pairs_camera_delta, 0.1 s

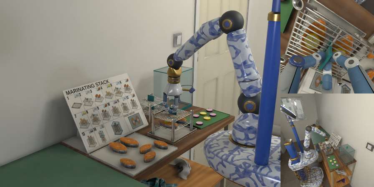R 157 85 1636, -2 94 35, -66 25 -71, 0, tips 0 -12 146, 5 3 146, -5 3 146. Base. Camera 704, -1 -95 -30

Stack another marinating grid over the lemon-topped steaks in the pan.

position x=+0 y=-3 z=-1 grip=-1 thumb thumb_x=+0 thumb_y=-1 thumb_z=+0 index index_x=+1 index_y=+0 index_z=+0 middle middle_x=-1 middle_y=+1 middle_z=+0 | base forward=+0 left=+0 turn_left=+0.0
